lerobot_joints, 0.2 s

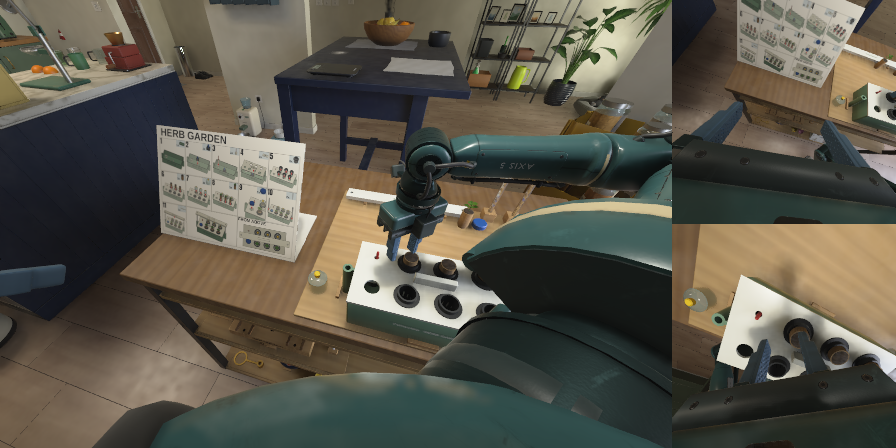R joints 73 91 -78 135 -92 86 54, 290 -347 147, -1 1 -100, -19 -98 0, 40. L joints 119 68 -102 131 -88 51 -158, 428 149 320, 50 -51 -70, -71 -71 1, 110. Torso joints 381. Base. Head -35 44. Camera 96 -48 534, 59 -42 -69, -58 -82 0
{"right_j1.pos": 72.7, "right_j2.pos": 91.4, "right_j3.pos": -77.8, "right_j4.pos": 134.7, "right_j5.pos": -92.5, "right_j6.pos": 86.4, "right_j7.pos": 54.2, "right_grip.pos": 36, "left_j1.pos": 118.6, "left_j2.pos": 68.2, "left_j3.pos": -101.8, "left_j4.pos": 130.8, "left_j5.pos": -87.6, "left_j6.pos": 51.4, "left_j7.pos": -157.8, "left_grip.pos": 100, "t1.pos": 381.1, "forward.pos": 0.0, "left.pos": 0.0, "turn_left.pos": 0.0, "pan.pos": -35.1, "tilt.pos": 43.5}

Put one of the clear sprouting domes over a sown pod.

{"right_j1.pos": 79.1, "right_j2.pos": 78.1, "right_j3.pos": -83.7, "right_j4.pos": 131.2, "right_j5.pos": -93.8, "right_j6.pos": 88.4, "right_j7.pos": 63.8, "right_grip.pos": 36, "left_j1.pos": 118.6, "left_j2.pos": 68.2, "left_j3.pos": -101.8, "left_j4.pos": 130.9, "left_j5.pos": -87.7, "left_j6.pos": 51.4, "left_j7.pos": -157.8, "left_grip.pos": 100, "t1.pos": 381.6, "forward.pos": 0.0, "left.pos": 0.0, "turn_left.pos": 0.0, "pan.pos": -35.1, "tilt.pos": 43.5}
